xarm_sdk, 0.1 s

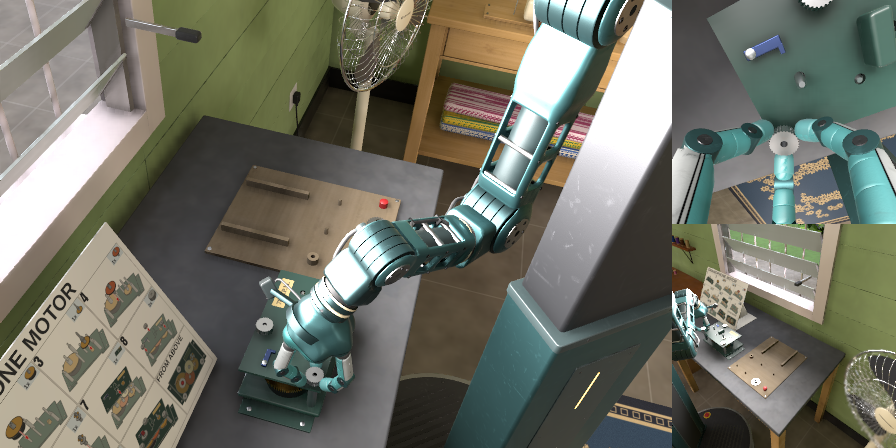R -9 379 96, 0 0 -100, -2 -100 0, 24, tips 0 -20 152, 17 10 153, -18 10 152. Base. Camera -456 617 892, 63 -34 -70, -40 -91 9
arm.set_servo_cartesian([-8.9, 379.0, 96.0, -179.9, -0.1, -1.0])
arm.set_gripper_position(136)
arm.move_thumb(0.0, -19.6, 152.5)
arm.move_index(17.4, 10.1, 152.7)
arm.move_middle(-17.9, 10.3, 152.3)
base.move(0.0, 0.0, 0.0)

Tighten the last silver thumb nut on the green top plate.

arm.set_servo_cartesian([-9.2, 378.7, 95.4, -179.9, 0.0, -21.9])
arm.set_gripper_position(109)
arm.move_thumb(0.0, -16.7, 150.5)
arm.move_index(13.0, 7.6, 150.2)
arm.move_middle(-13.9, 7.9, 149.7)
base.move(0.2, -0.1, 0.0)
